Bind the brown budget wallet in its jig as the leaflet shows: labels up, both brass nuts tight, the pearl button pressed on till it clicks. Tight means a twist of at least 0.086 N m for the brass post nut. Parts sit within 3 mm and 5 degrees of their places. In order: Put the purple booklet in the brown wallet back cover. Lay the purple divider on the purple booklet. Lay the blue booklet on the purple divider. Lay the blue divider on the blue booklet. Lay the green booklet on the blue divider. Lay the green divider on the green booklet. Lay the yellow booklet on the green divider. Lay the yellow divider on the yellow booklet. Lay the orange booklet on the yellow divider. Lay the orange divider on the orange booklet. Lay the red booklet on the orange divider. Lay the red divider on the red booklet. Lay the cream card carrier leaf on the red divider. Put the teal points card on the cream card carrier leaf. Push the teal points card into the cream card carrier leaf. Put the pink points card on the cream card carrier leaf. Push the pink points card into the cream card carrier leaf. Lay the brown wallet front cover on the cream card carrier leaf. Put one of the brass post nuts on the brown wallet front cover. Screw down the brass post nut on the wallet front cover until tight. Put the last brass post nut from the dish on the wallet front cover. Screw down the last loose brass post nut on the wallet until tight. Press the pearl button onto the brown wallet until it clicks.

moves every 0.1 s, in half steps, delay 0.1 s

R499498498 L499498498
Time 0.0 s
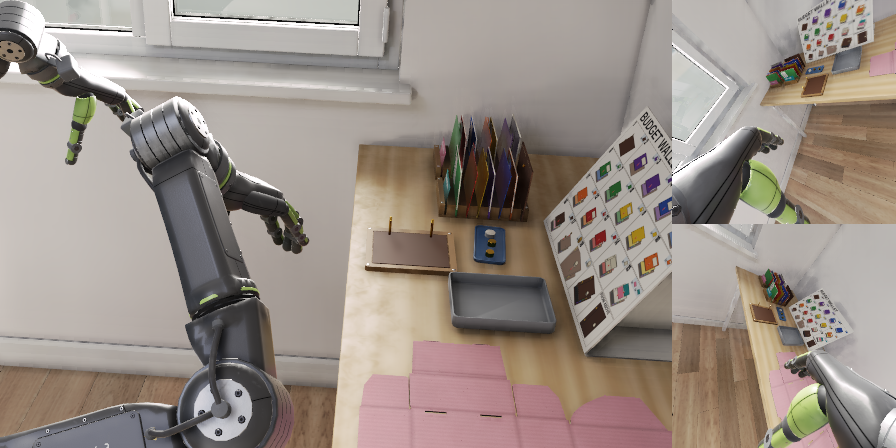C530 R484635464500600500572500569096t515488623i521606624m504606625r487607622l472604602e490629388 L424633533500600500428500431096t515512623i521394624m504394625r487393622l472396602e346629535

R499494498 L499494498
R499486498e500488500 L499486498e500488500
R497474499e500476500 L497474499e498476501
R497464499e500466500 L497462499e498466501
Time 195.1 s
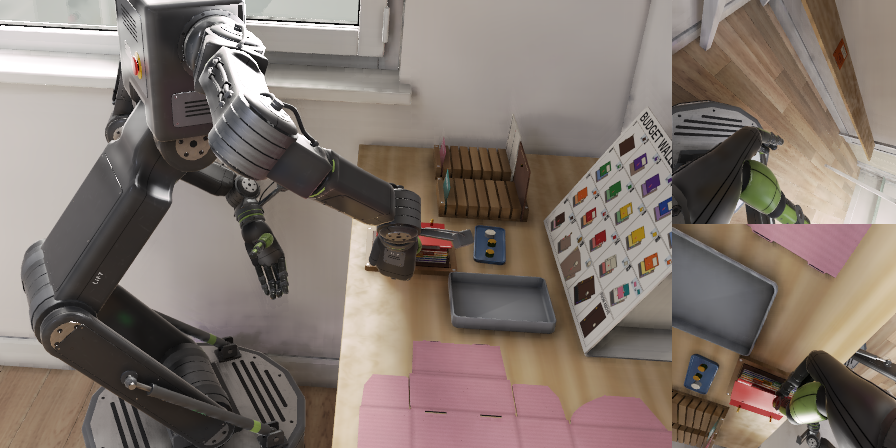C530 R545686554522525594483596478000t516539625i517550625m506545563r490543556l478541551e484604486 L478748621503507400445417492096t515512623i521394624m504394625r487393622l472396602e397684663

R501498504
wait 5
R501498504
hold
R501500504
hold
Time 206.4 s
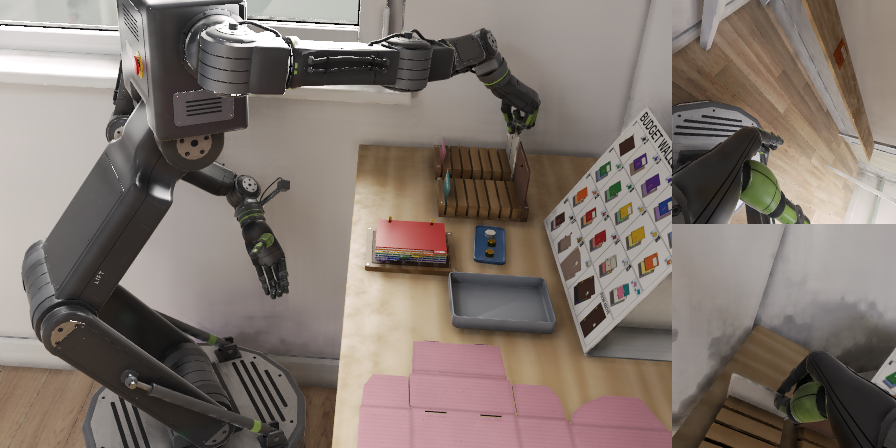C530 R609677664503598517599500487000t515542624i516553625m506543570r490540563l479539556e539618596 L478748622503507400446416493096t515512623i521394624m504394625r487393622l472396602e397684663

R497480499m500500497r500500497l500500498
R497466499
R497450499m500500497r500501497l500501498
R499430496
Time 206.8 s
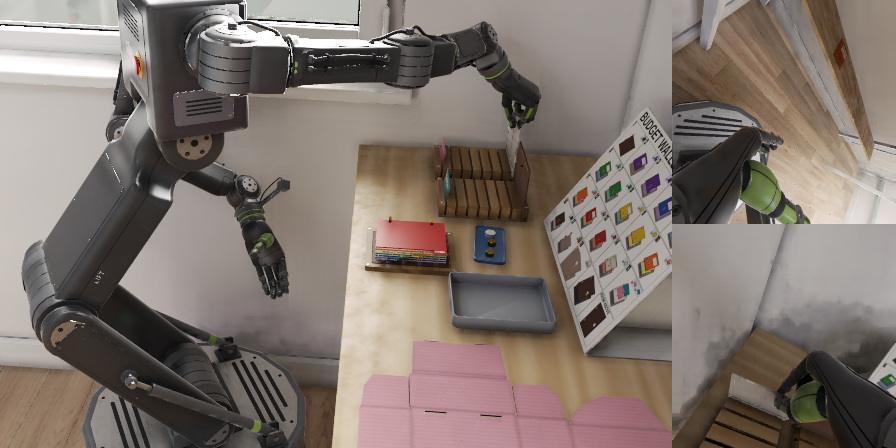C530 R609672664503598517599500487000t515542624i516553625m506544567r490540559l479539553e539616595 L478748622503507400446416493096t515512623i521394624m504394625r487393622l472396602e397684663

R496416495
R490412487500502504500i502487495m500501498r499501498l500501499
R482418473500506506500
R474432457500512511500
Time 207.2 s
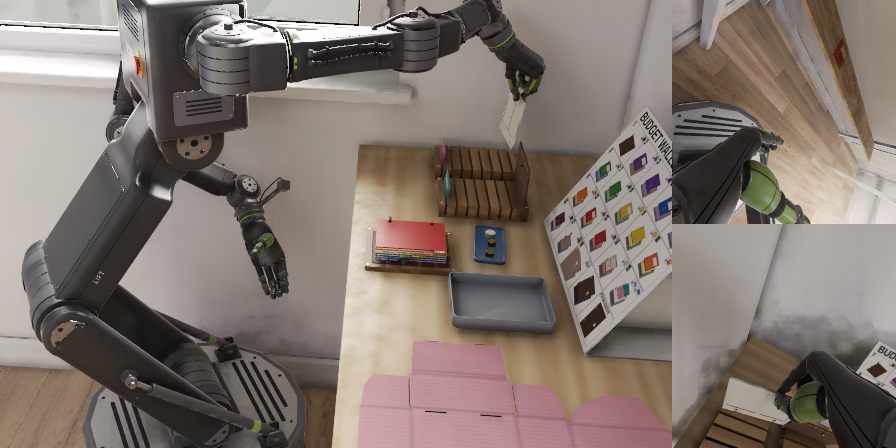C530 R608655662501599517599501485000t514542624i516554625m506544564r490541557l479540552e541607592 L478748622503507400446416493096t515512623i521394624m504394625r487393622l472396602e397684663

R468450442502520516500t502512496m500501499r500501499l500501499
R462468433503524523500
R460480428504528526500
R459488426506530526500
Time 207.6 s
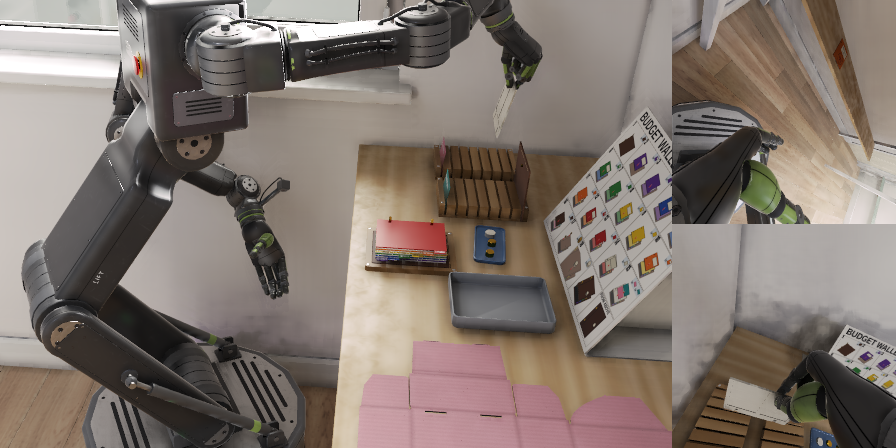C530 R600646649492598520595514471000t514542624i516553625m507545563r490542556l478542551e544601581 L478748622503507400446416493096t515512623i521394624m504394625r487393622l472396602e397684663

R459492426506530526500
R459496424508528525500
R457498425510528524500
R457502425510530524500
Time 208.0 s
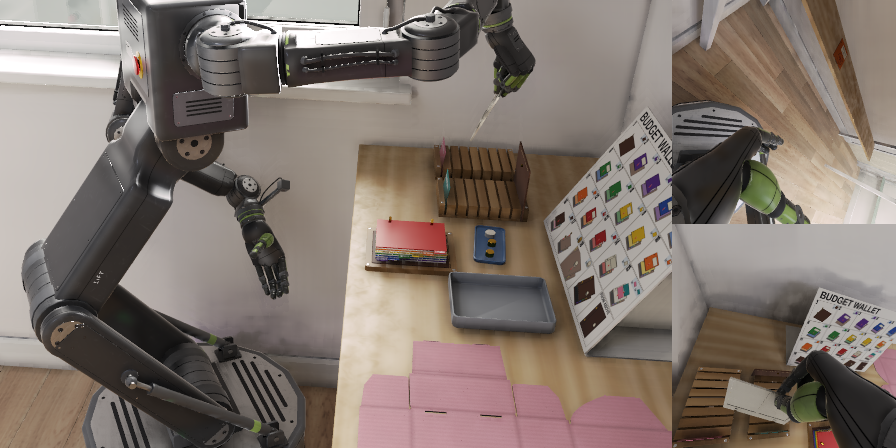C530 R591644634480594529582532453000t514542624i516553625m507546563r490542556l478542551e546600566 L478748622503507400446416493096t515512623i521394624m504394625r487393622l472396602e397684663

R457506425512530525500
R457508425514528524500
R457508425513528523500
R455510425515530522500
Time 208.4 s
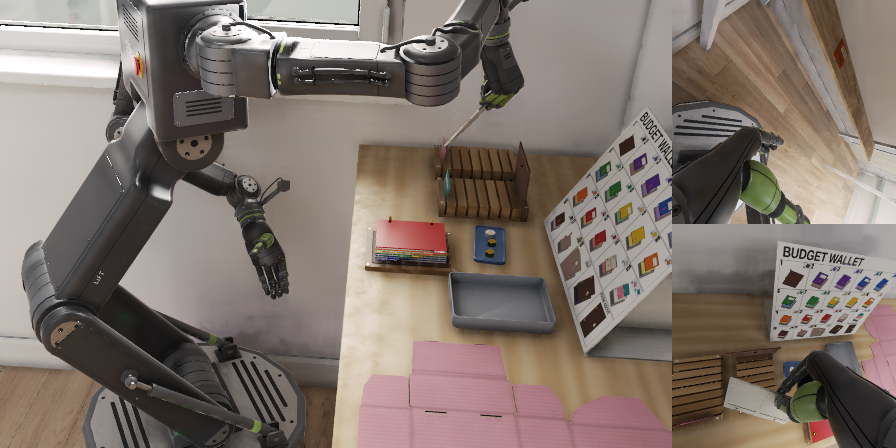C530 R581646616472585544561551440000t514542624i516553625m507546563r490542556l478542551e544604543 L478748622503507400446416492096t515512623i521394624m504394625r487393622l472396602e397684663

R455512425516530519500
R455514425516528519500
R456516427518528519500
R456518427520530518500
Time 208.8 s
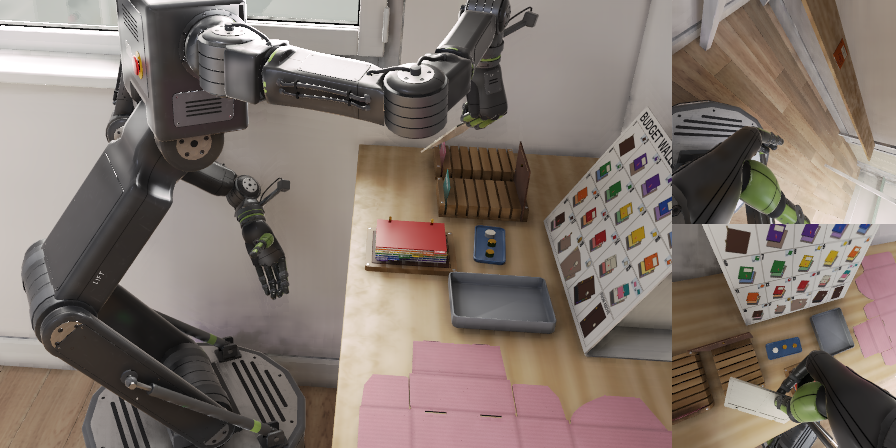C530 R572648603473576559542565436000t514542624i516553625m507546563r490542556l478542551e538608528 L478748622503507400446416492096t515512623i521394624m504394625r487393622l472396602e397684663

R456518427519530516500
R456520429520528513500
R455524430522528513500
R455526430522528513500
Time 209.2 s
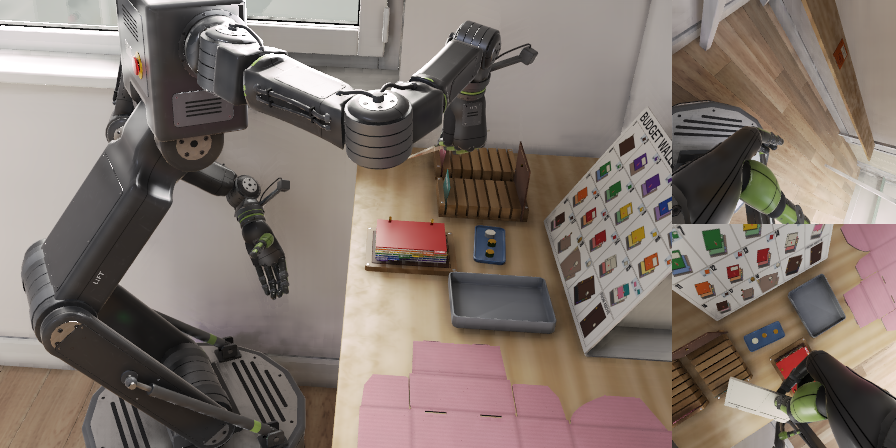C530 R563652588480563575521578441000t514542624i516553625m507546563r490542556l478542551e525611509 L478748621503507400446416492096t515512623i521394624m504394625r487393622l472396602e397684663

R455528432522528511500
R458530433523528510500
R458534433525528507500
R459538435524528506500
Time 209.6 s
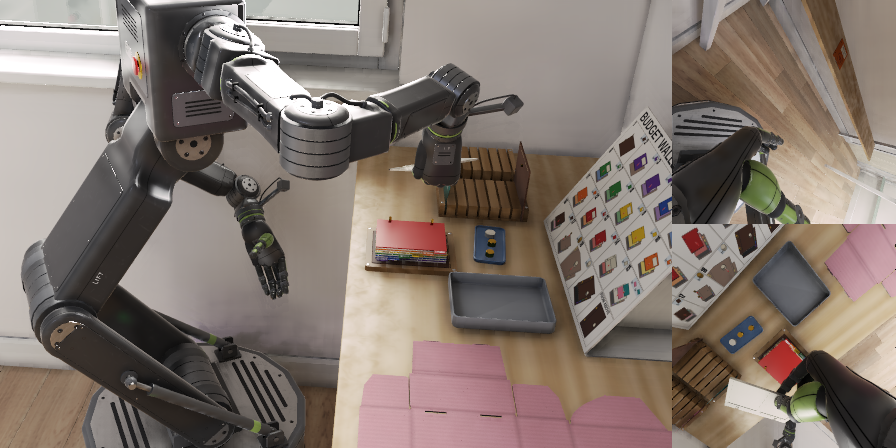C530 R554658573494547588503588453000t514542624i516553625m507546563r490542556l478542551e504608493 L478748621503507400445417492096t515512623i521394624m504394625r487393622l472396602e397684663

R460542438524528506500e406476469
R462548442523528504500e416484480
R464554448522526502500
R468564453518520501500
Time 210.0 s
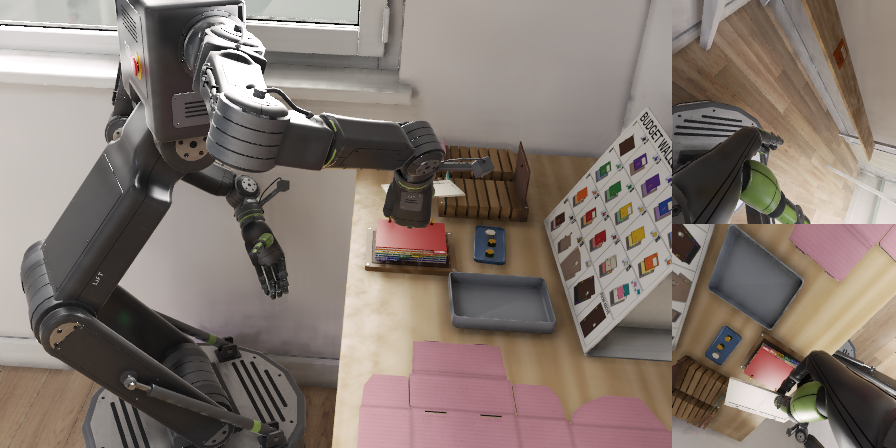C530 R546668560513531594492595470000t514542624i516553625m507546563r490542556l478542551e483602486 L478748621503507400445417492096t515512623i521394624m504394625r487393622l472396602e397684663

R475570458512514502500
R482566471507508501500
R489554483503504501500
R495536493t503512496r500501500
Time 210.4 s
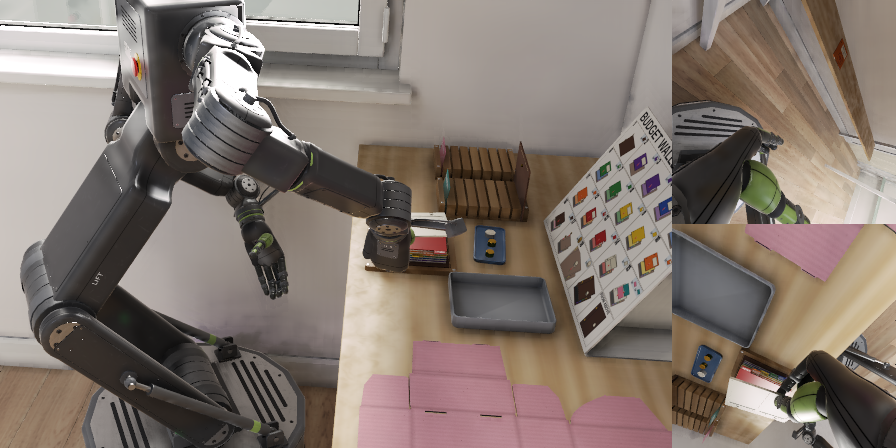C530 R541682552521522595489597480000t514542624i516553625m507546563r490542556l478542551e477602485 L478748621503507400445417492096t515512623i521394624m504394625r487393622l472396602e397684663

R500520500
hold
hold
hold
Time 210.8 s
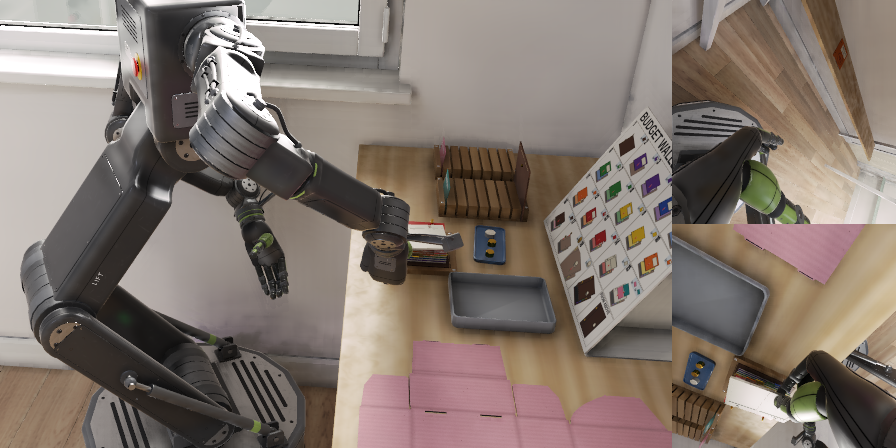C530 R541686551522523595488597479000t515542624i516553625m507546563r490543556l478542551e479603485 L478748621503507400445417492096t515512623i521394624m504394625r487393622l472396602e397684663

hold
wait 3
R502500506
hold
hold
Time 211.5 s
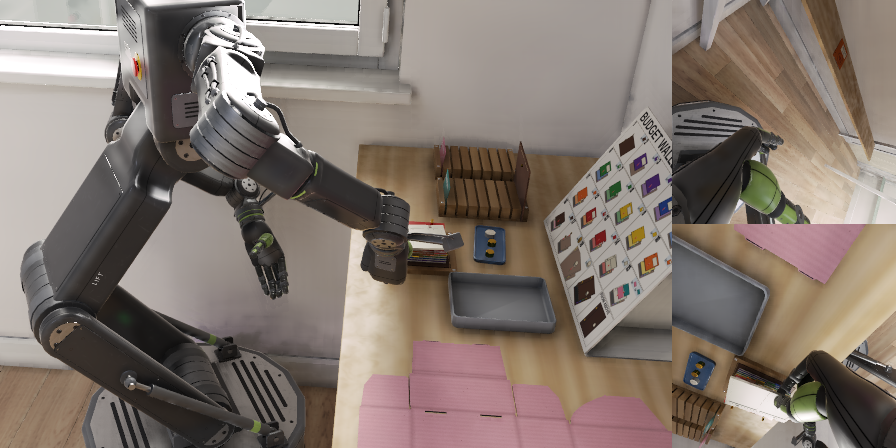C530 R541686551522523595488597479000t515542624i516553625m507546563r490543556l478542551e479603485 L478748621503507400445417492096t515512623i521394624m504394625r487393622l472396602e397684663

R501498504
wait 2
R502498510500502500500
R502498521498502501500
R503496533496502501500
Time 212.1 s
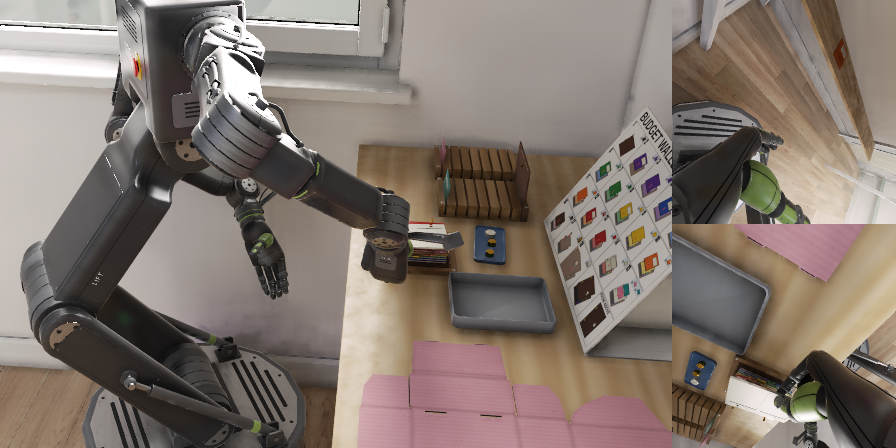C530 R541686552522523595488597479000t515542624i516553625m507546563r490543556l478542551e480603485 L478748621503507400445417492096t515512623i521394624m504394625r487393622l472396602e397684663

R506496541496504501500
R505498543496504501500
R505498543496504501500
R504496537497504503500
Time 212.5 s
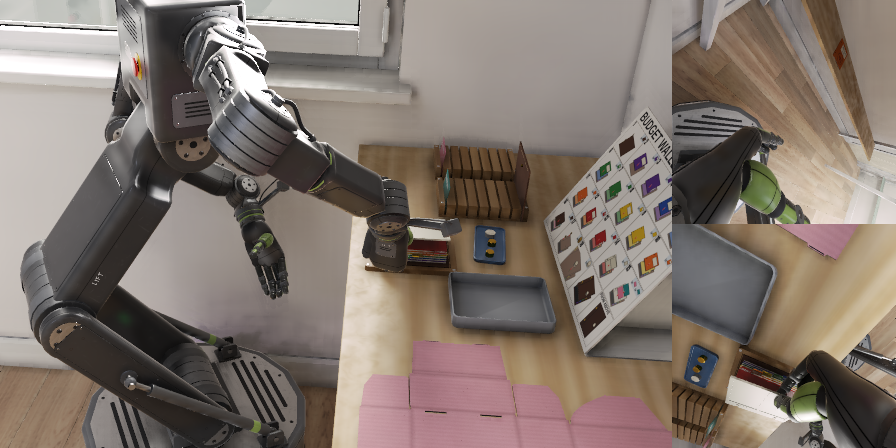C530 R542686562525526593486596477000t515542624i516553625m507546563r490543556l478542551e486603486 L478748621503507400445417492096t515512623i521394624m504394625r487393622l472396602e397684663

R503496529
R501500519498502501500
R501506508
R501506502
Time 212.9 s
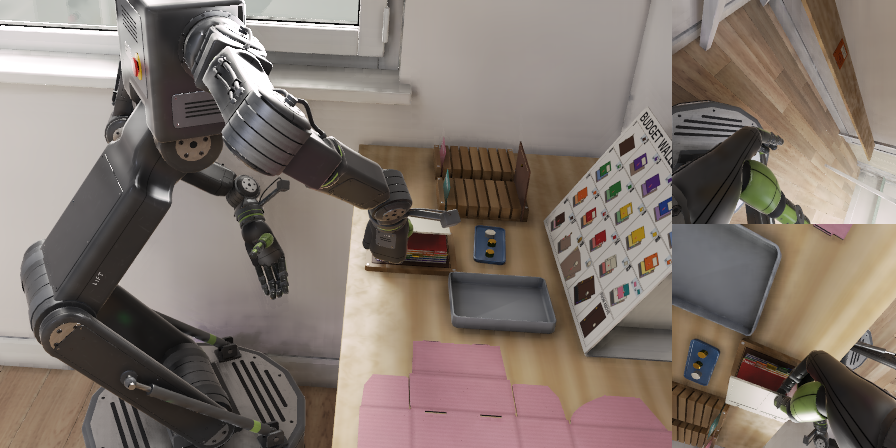C530 R543686566526527593485596476000t515542624i516553625m506546563r490543556l478542551e489603487 L478748621503507400445417492096t515512623i521394624m504394625r487393622l472396602e397684663

R501506502
R501506502
R501506502
R499506503
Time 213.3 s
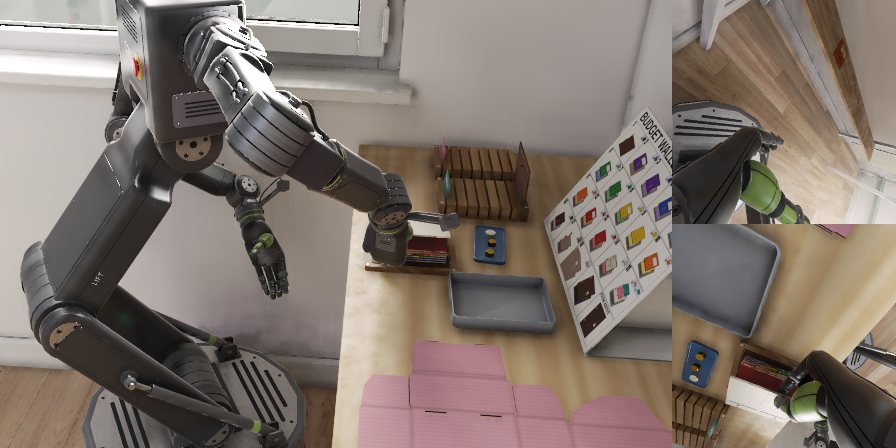C530 R543688565526527593485596476000t515542624i516553625m506546563r490543556l478542551e490604487 L478748621503507400445417492096t515512623i521394624m504394625r487393622l472396602e397685663

R500506504
R501506504
R501506504
R500504504
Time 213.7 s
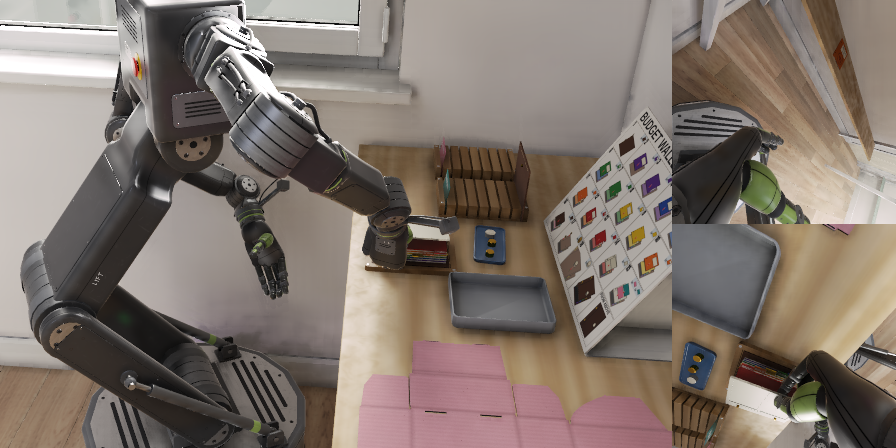C530 R543689566526527593485596476000t515542624i516553625m507546563r490543556l478542551e491604488 L478748621503507400445417492096t515512623i521394624m504394625r487393622l472396602e397684663

R500502504
R501500502
hold
hold
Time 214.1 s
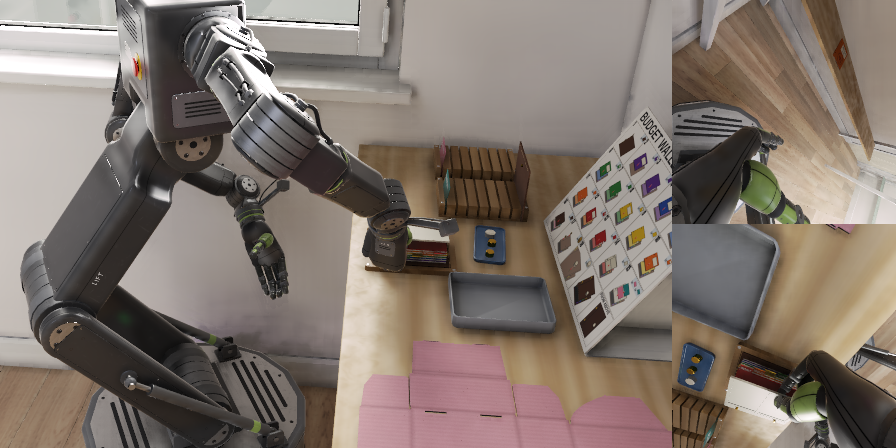C530 R543690566526527593485596476000t515542624i516553625m506546563r490543556l478542551e491605488 L478748621503507400445417492096t515512623i521394624m504394625r487393622l472396602e397684663

R499500503494500500500t503511496i502489496
R499500503487500501500t501504499i501495499
R500500500477498503500t500499500i500501500
R500500496468500502500t500497500i500502500
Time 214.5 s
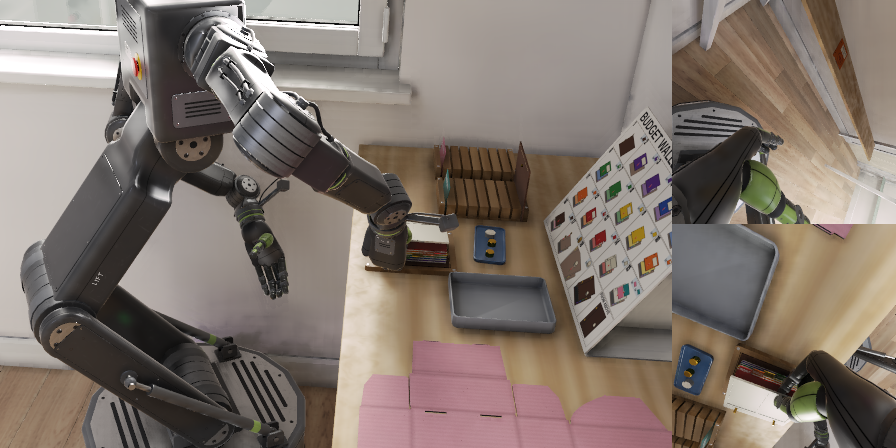C530 R543690566525533591485594470000t515541625i516554626m507545563r490543556l478542551e492604488 L478748621503507400445417492096t515512623i521394624m504394625r487393622l472396602e397684663

R500498489464500502500t500496500i499503500
R501494487464500502500t500498500i499503500
R501484487465498499500
R502474488468496496500
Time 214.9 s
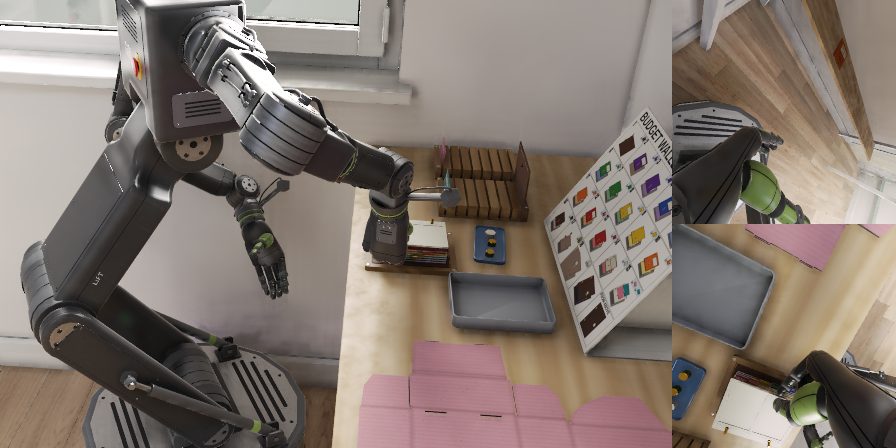C530 R542690562524558578484581444000t515537625i516557626m507545563r490543556l478542551e494604489 L478748621503507400445417492096t515512623i521394624m504394625r487393622l472396602e397685663

R505462496474490489500t500499500i500500499m500500503r500500503l500499501
R507454508483482483500m500498506r500500504l500498505
R510452520488476481500m500499504r500499504l500499504
R515454531492472480500i500500501m500499506r500498506l501499506
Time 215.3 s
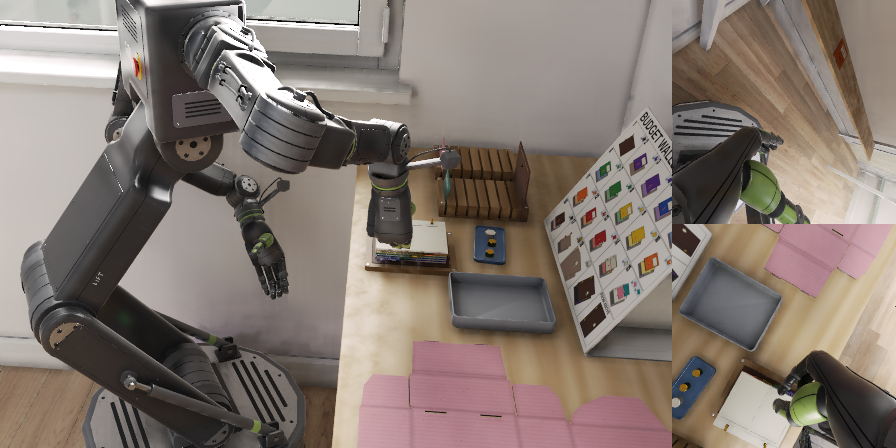C530 R544683562523567571497573432000t515537625i516557625m507544567r490543559l478540553e494604489 L478748621503507400445417492096t515512623i521394624m504394625r487393622l472396602e397684663

R518460540493470477500m500500505r500497504
R521468547495470476500m500500505r500498503l501499504
R525474550495470476500r500500502l500500502
R525480552493470477500r500500502
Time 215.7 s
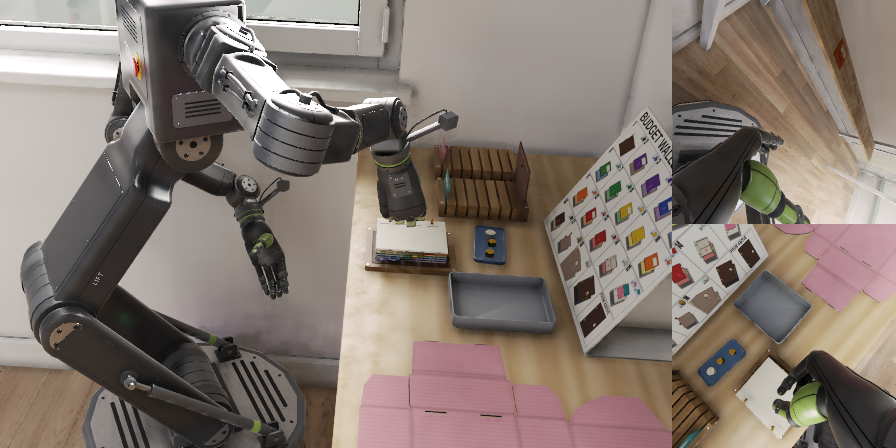C530 R548675570518567572525568431000t515537625i516557626m507544573r490540564l479539559e497605490 L478748621503507400445417492096t515512623i521394624m504394625r487393622l472396602e397685663

R526484554493470477500
R526490554493472477500m500500501
R526494554493472477500
R525496557495470476500e543516526
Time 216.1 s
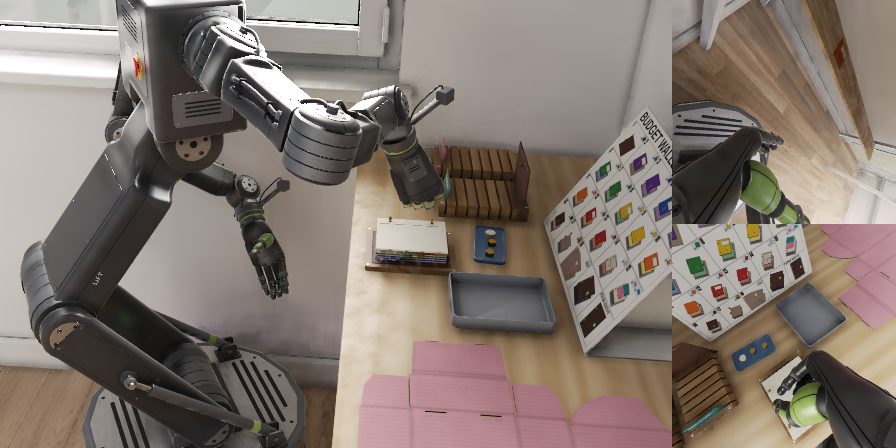C530 R553672581513568572551558436000t515537625i516557626m507544574r490540566l479539559e506610494 L478748621503507400445417492096t515512623i521394624m504394625r487393622l472396602e397684663

R525500557495470476500
R526504554495472476500
R524510553493472477500
R525510552493472477500
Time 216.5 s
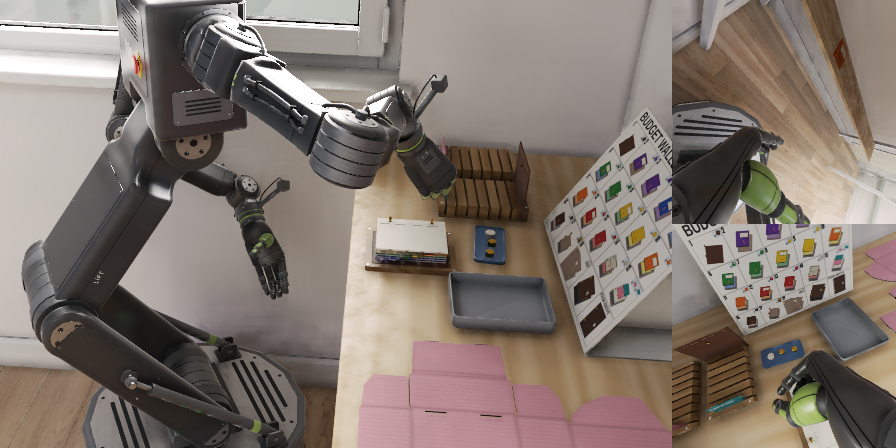C530 R559673593509569572573544448000t515537625i516557626m507544574r490540566l479539559e515615500 L478748621503507400445417492096t515512623i521394624m504394625r487393622l472396602e398684663

R524514553493472477500
R524518553495472476500
R523522551495470476500
R521524547493472477500e527514530
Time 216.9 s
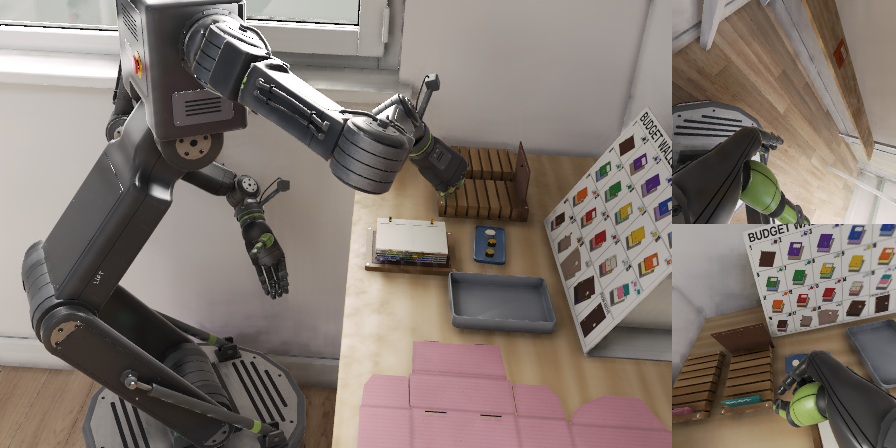C530 R564677604506572570589528464000t515537625i516557626m507544574r490540566l479539559e522620507 L478748621503507400445417492096t515512623i521394624m504394625r487393622l472396602e398684663

R519526542494474479500e523516530
R518526538496476480500
R511524528496480484500
R507516517496486489500
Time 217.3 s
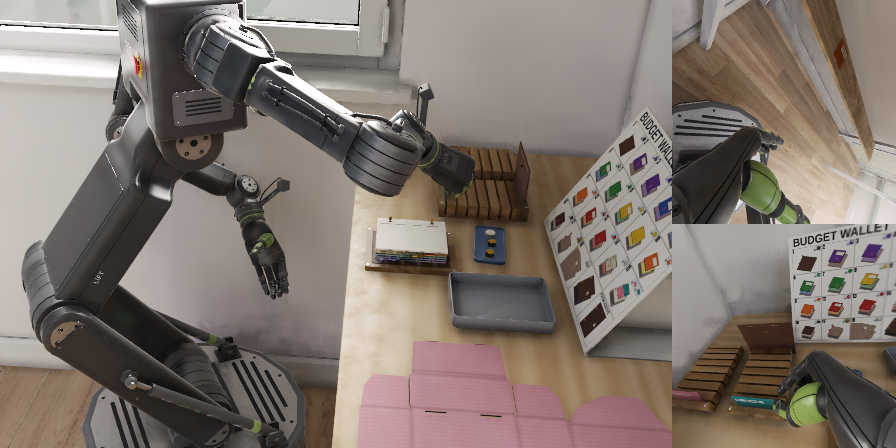C530 R568683613503574567598512482000t515537625i516557626m507544574r490540566l479539559e527624513 L478748622503507400446416492096t515512623i521394624m504394625r487393622l472396602e397684663

R503508507
hold
R499498503
hold
hold
